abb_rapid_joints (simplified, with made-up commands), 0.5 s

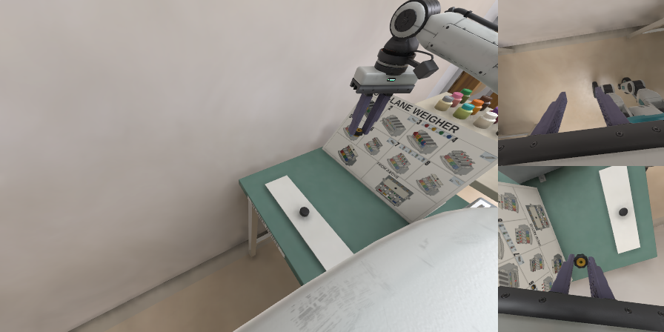R joints 90 81 -77 87 90 -104 -148, 407 -535 1028, 0 0 -100, 44 90 0, 28. L joints 126 78 -100 125 111 -106 50, 320 335 1091, 0 0 -100, 1 -100 0, 61. Torso joints 388. Base. Head -27 46. Camera 141 -37 1358, 61 -32 -72, -46 -89 0
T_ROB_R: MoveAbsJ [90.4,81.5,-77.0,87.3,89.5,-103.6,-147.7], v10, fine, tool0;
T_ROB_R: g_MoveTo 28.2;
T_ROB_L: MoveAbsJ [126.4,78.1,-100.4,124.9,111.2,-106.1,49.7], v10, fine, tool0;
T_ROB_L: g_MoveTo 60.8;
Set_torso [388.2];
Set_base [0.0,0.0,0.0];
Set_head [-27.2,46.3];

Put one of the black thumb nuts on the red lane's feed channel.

T_ROB_R: MoveAbsJ [90.4,81.6,-77.0,87.4,89.5,-103.6,-147.8], v150, fine, tool0;
T_ROB_R: g_MoveTo 22.2;
T_ROB_L: MoveAbsJ [126.4,78.0,-100.3,125.1,111.3,-106.0,49.9], v100, fine, tool0;
Set_base [-0.5,0.0,-5.4];
